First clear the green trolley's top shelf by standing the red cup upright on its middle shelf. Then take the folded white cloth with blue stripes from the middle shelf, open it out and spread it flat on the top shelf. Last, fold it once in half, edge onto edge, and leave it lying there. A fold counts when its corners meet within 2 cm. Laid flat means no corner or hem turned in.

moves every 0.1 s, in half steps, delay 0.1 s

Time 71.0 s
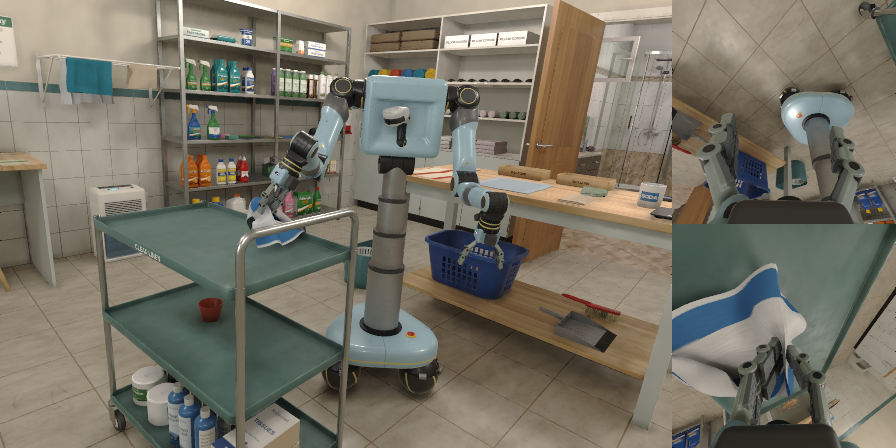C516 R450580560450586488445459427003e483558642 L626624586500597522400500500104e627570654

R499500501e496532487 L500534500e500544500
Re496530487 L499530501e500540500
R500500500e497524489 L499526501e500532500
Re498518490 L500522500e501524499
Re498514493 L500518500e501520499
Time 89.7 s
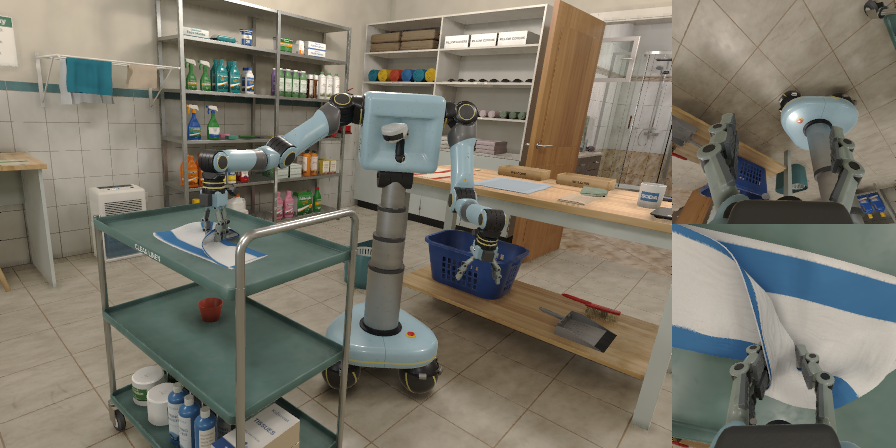C516 R412603565499600496408501540028e454544636 L626635587500597522400500500104e627582654

R500498500500500500490
R500500500500500500490
R501500501500500500492
R501502501500500500494
R500502500499500499495
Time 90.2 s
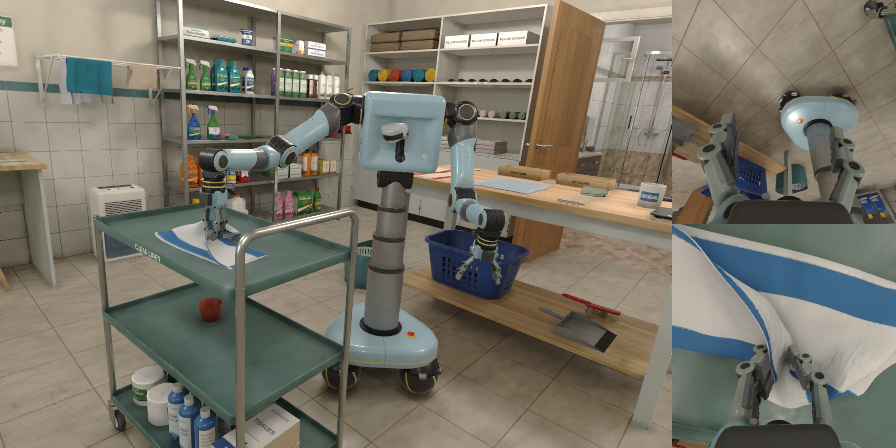C516 R412602565499600497408500540009e453543636 L626635587500597522400500500104e627582654

R500504500
hold
hold
R501504501500500500490
hold
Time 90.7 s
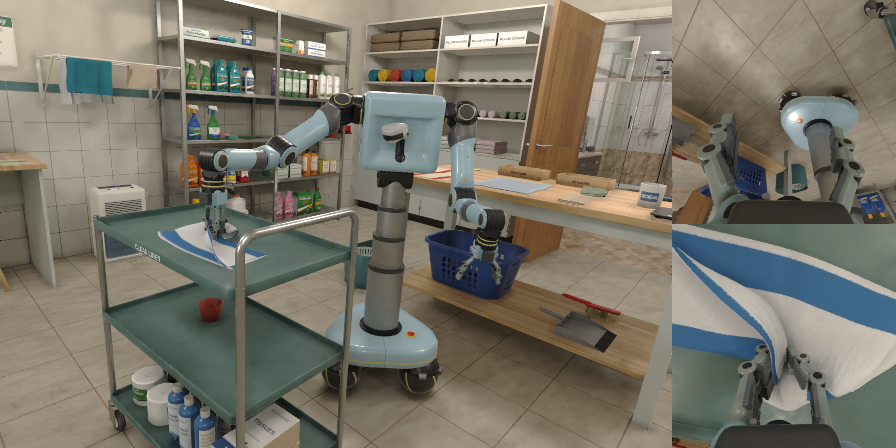C516 R412602565499600496408501540004e453544636 L626635587500597522400500500104e627582654

hold
hold
hold
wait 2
R499490504500492503500
R496474510499486504500
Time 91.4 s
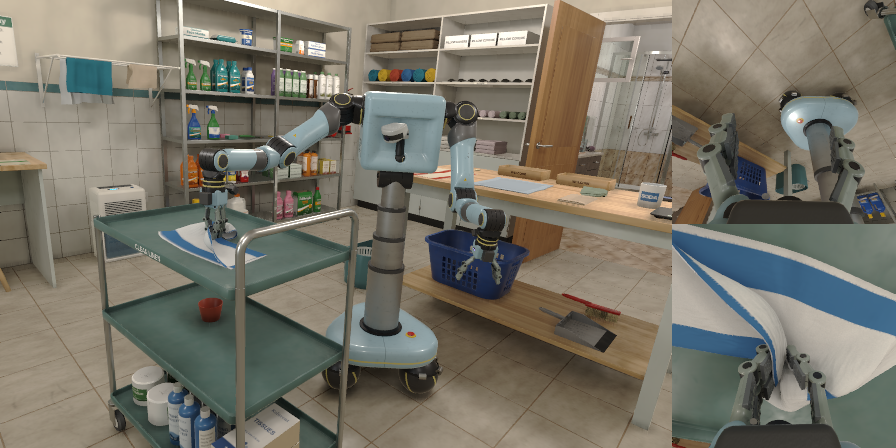C516 R412601566499600496407500538003e453544637 L626635586500597522400500500104e627582654

R493460516496480504500
R492450517494476506500
R492448520494472509500
R492452520494468509500
R492456523496464507500
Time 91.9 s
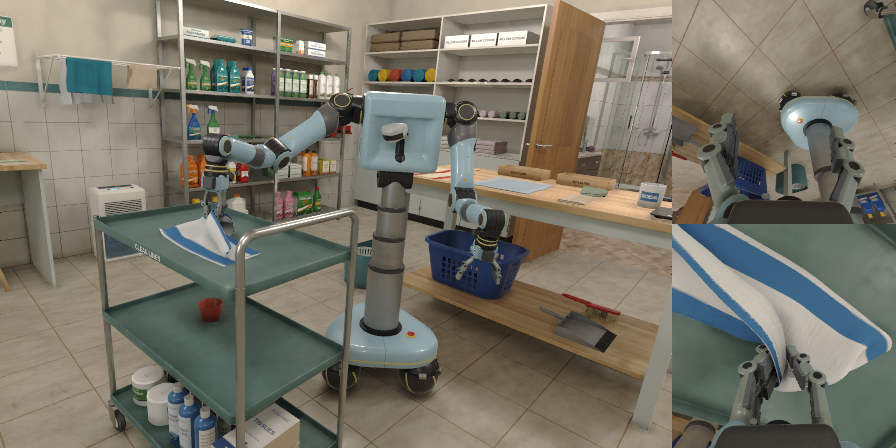C516 R410589570493599490401495515003e446547647 L626635586500597522400500500104e627582654

R492458526496464507500
R492460526496464507500
R493464527497464509500
R495468528496464510500
R496472527497464511500
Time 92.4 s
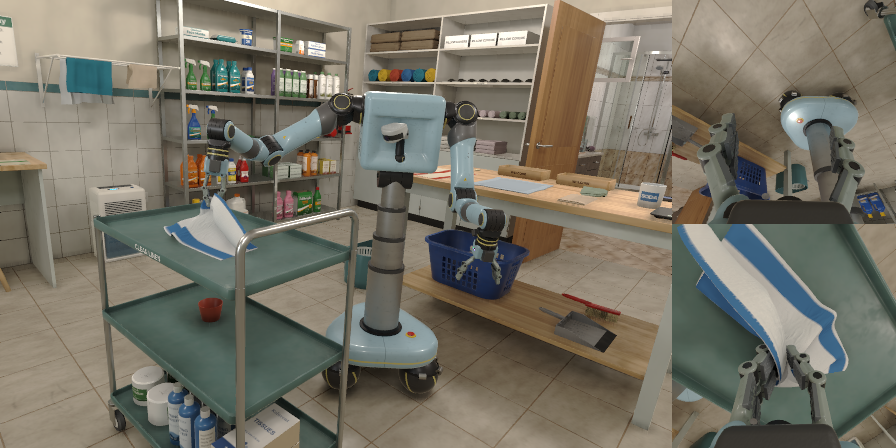C516 R408579577489598483403486482003e437545659 L626635586500597522400500500104e627582654

R496472530497466511500
R496474530499466510500
R498478525500470508500
R499484518499478507500
R500492511499488504500
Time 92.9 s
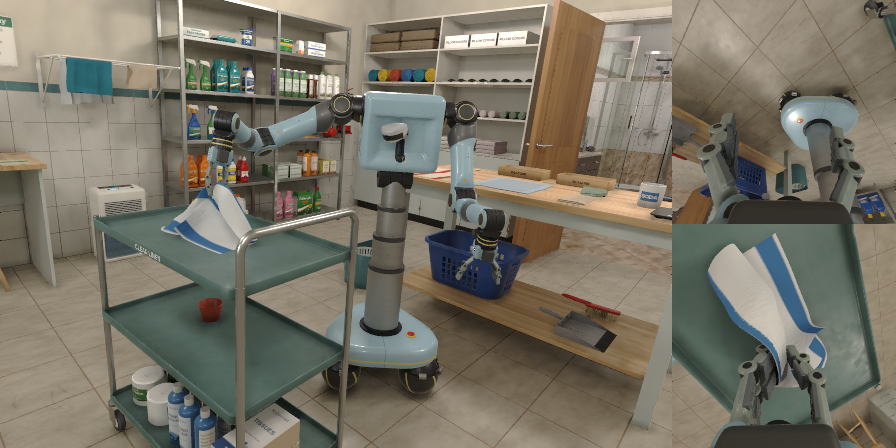C516 R407573584485597479413477456003e429537672 L626635587500597522400500500104e627582654

hold
hold
hold
R500498500
hold
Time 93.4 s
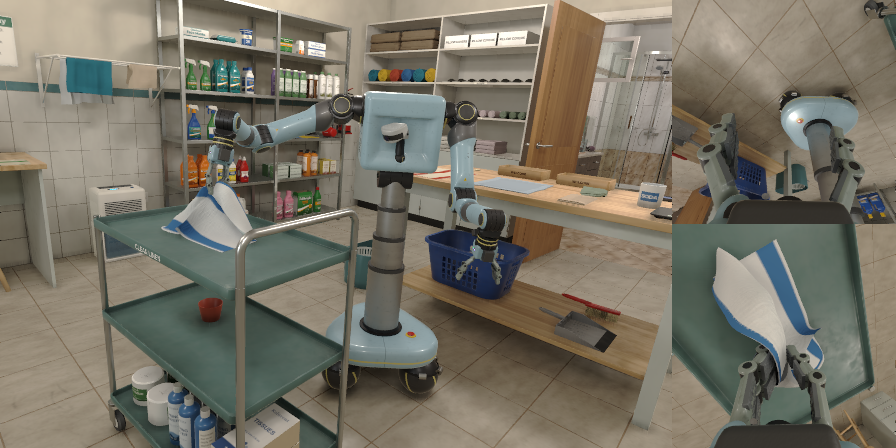C516 R407572584485596478414477454003e428536673 L626635587500597522400500500104e627582654

hold
hold
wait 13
R501508504499496504500
R504520507499492507500
R509530508497490511500
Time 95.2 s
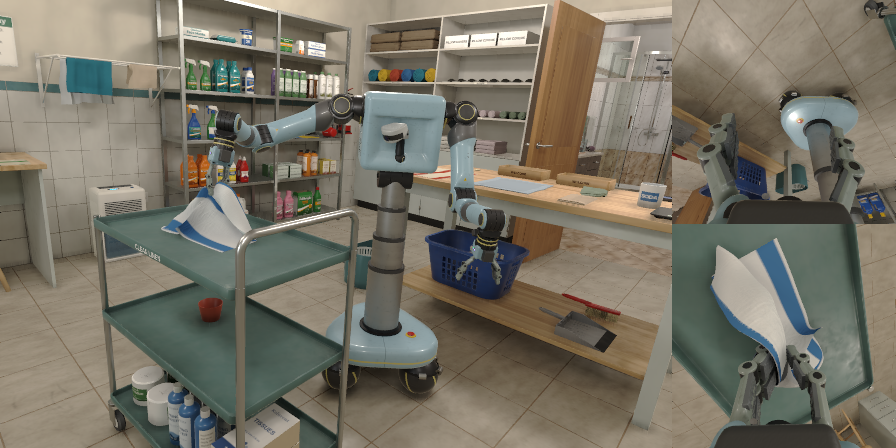C516 R408575585483596477416474452003e428536675 L626635586500597522400500500104e627582654

R509536508496490513500
R509540506496490513500
R506540503495490511500
R501540496492492511500
R500540492490494513500
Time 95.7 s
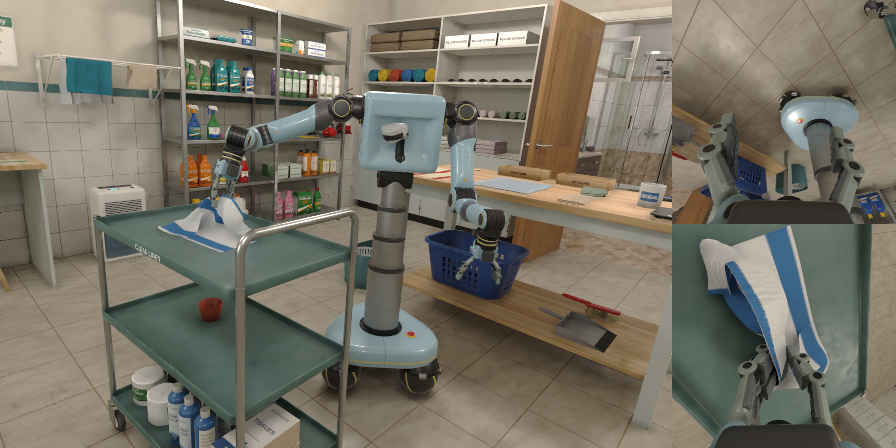C516 R409585585474592471424462447003e427537682 L626635587500597522400500500104e627582654

R500540492492494511500
R498538490490494510500
R498532490492496509500
R500526494493498507500
R500514497496498504500
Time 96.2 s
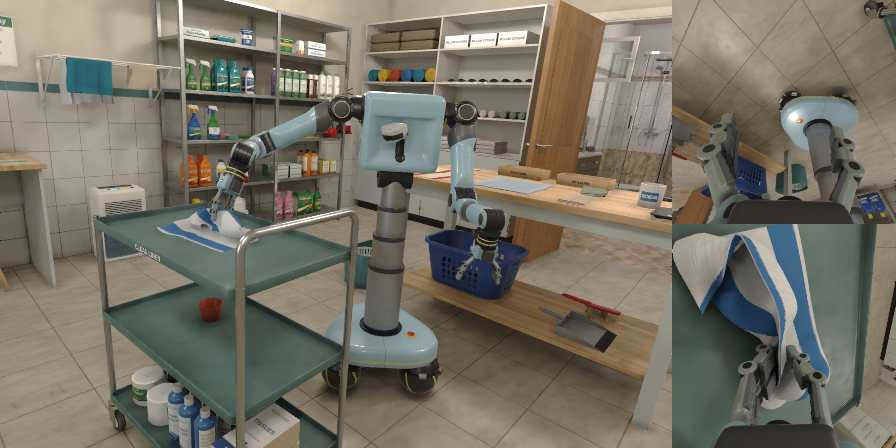C516 R409595583468587463430452447003e430543683 L626635587500597522400500500104e627582654

hold
hold
hold
hold
R506510508
R512520514500500500510
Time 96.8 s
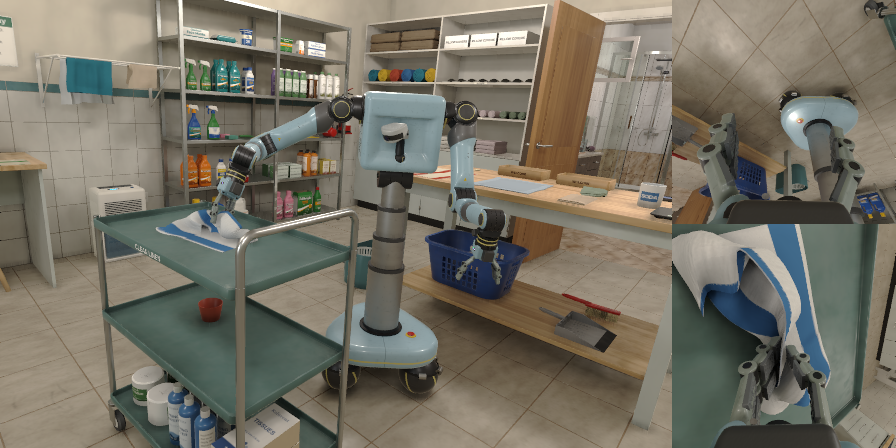C516 R409597583467587462431451447003e430544685 L626635586500597522400500500104e627582654

R510514513500500500506
R504502504499500501516
R501498501
R503498503500500500526
R503496503
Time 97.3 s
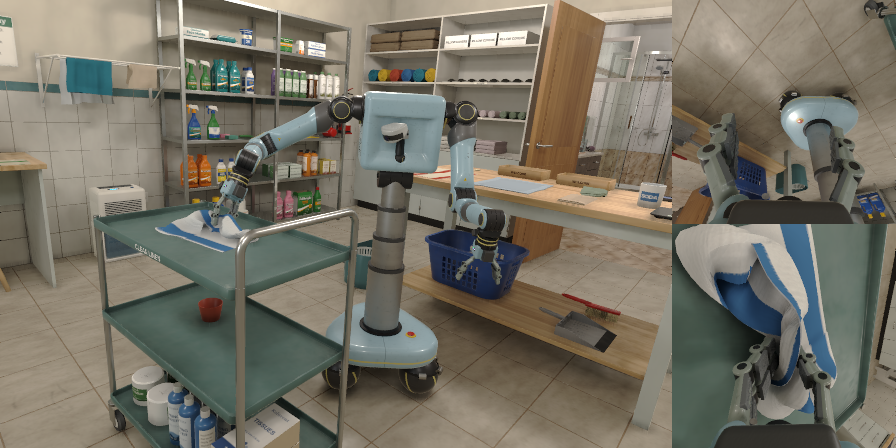C516 R411598585467586462431450447034e430544686 L626635586500597522400500500104e627582654

R503496503500500500511
hold
R503494503501500499500
R511474505504506496500
R521452510506510494500
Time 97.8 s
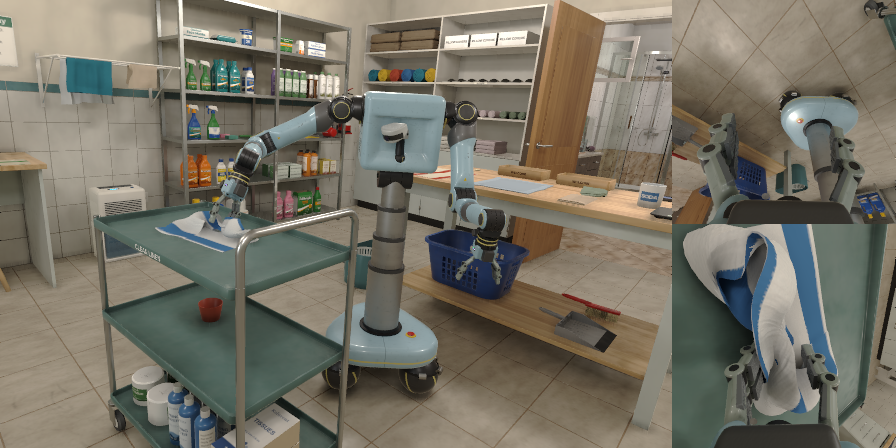C516 R412596586467587464429452448045e429542686 L626635587500597522400500500104e627582654

R530430509508516491500
R533420509510520490505
R526436505507526487500
R516458501500530486508
R510472498497530486500
